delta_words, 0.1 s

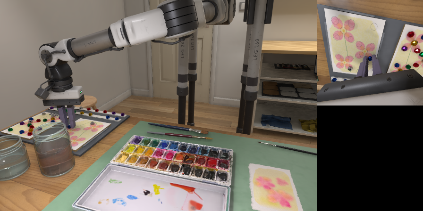R -300 322 662, 0 100 0, -100 0 1, 13. Base. Camera 350, -1 37 93, 100 3 0

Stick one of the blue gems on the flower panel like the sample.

R down 1 open 15 B500500500
